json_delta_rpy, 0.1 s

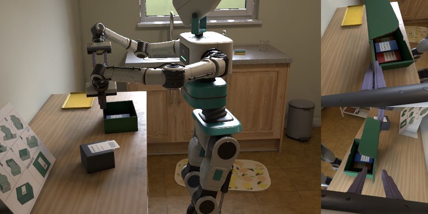R 561 -161 238, 1 64 -77, 100 -1 0, 45. L 565 143 154, 0 -64 -77, -100 1 0, 2. Base. Camera 562 1748 727, -15 -93 -35, -98 17 -2

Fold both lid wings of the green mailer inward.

{"right": {"position": {"x": -0.4, "y": 4.4, "z": -21.0}}, "left": {"grip": 0.00}}
